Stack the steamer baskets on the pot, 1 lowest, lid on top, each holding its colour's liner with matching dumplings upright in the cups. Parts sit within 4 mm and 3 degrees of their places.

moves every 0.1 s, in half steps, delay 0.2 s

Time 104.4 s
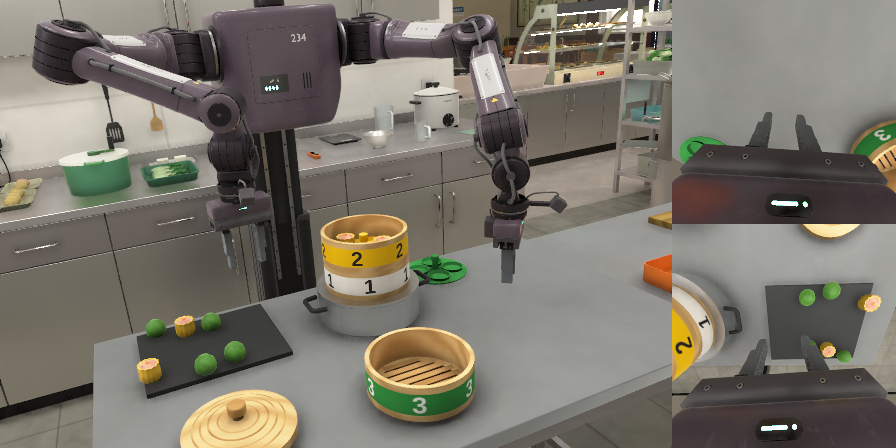C519 R446605493500600500410500457048e381501499 L575625502500600500462500407033e574513565

R419540451500532500500
R421542452500532500500e465530523 Le494502494
R421544452499530502500e472534522
R420546454499528502500e483524513
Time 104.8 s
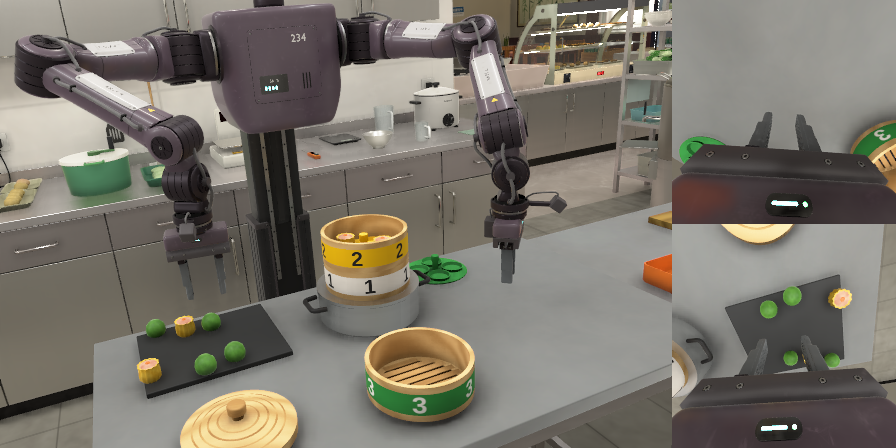C519 R425615480500600500401500483048e366508507 L575625502500600500462500407033e574513564

R427544458498526499500
R440540464498524499500
R456534473498518499500
R470530482500512500500
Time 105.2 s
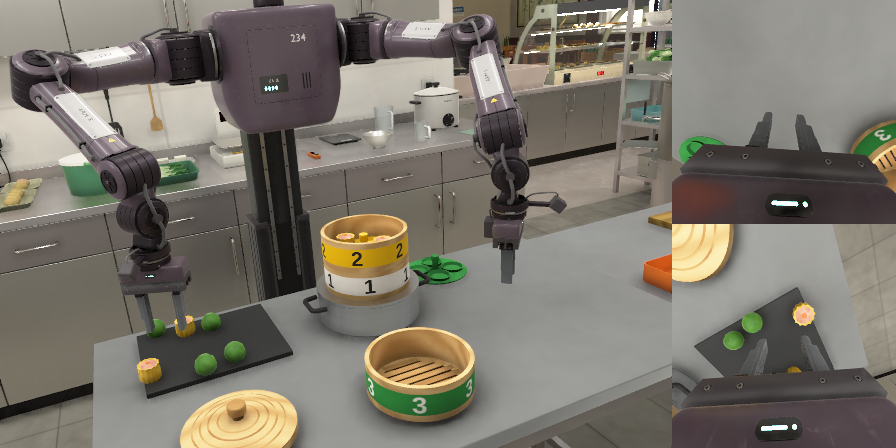C519 R408626470500600500400500504048e363512510 L575625501500600500462500407033e574513564

R484522491499506502500
R495512496497502501500
R499504502
hold
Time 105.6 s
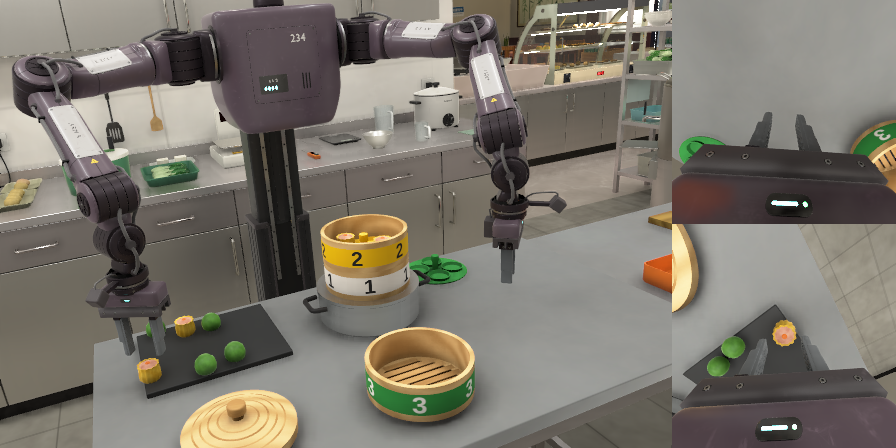C519 R402632466500600500401500512048e364514509 L575625501500600500462500407033e574513564

hold
hold
R501498503
R505496504
hold
